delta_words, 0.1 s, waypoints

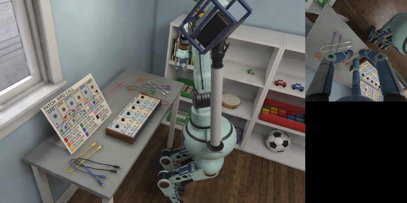R 252 808 1556, 0 100 0, -12 0 -99, 18, tips 0 -17 146, 15 8 147, -15 9 147. Base. Camera 1787, 4 58 81, 100 -7 0

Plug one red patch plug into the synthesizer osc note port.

R left 2 down 34 tipaway 0 open 1t500500500i501500500m500500500 B500500500
